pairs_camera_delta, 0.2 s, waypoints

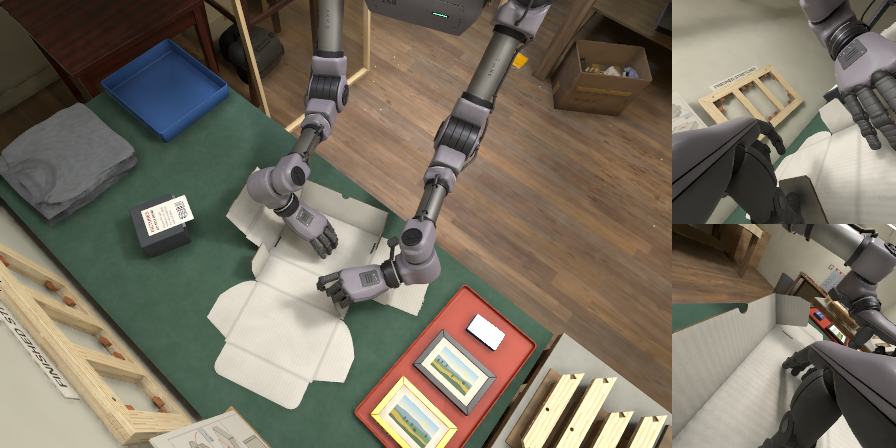R -60 27 1129, -2 45 89, 91 37 -17, 96, tips 15 -9 123, 26 106 124, 5 107 125, -16 106 122, -39 101 104. L -7 164 1000, -56 52 64, 79 11 60, 32, tips 17 -14 111, 24 -79 112, 5 -44 74, -11 -40 66, -27 -38 60. Base. Camera 1047, 3 -43 -90

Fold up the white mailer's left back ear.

R: position x=-2 y=+0 z=+14 rotation rx=+1.8 ry=-1.4 rz=+0.9 grip=-11 thumb thumb_x=+1 thumb_y=+1 thumb_z=+0 index index_x=+0 index_y=+1 index_z=+0 middle middle_x=+0 middle_y=-12 middle_z=+3 ring ring_x=+0 ring_y=+0 ring_z=+0 little little_x=+0 little_y=+1 little_z=+0 | L: position x=-27 y=-1 z=+30 rotation rx=+2.2 ry=+3.4 rz=-0.7 grip=-1 thumb thumb_x=+0 thumb_y=+0 thumb_z=+0 index index_x=+0 index_y=-1 index_z=+0 middle middle_x=+0 middle_y=-1 middle_z=+0 ring ring_x=+0 ring_y=+0 ring_z=+0 little little_x=+0 little_y=+0 little_z=+0 | base forward=+0 left=+0 turn_left=+0.0
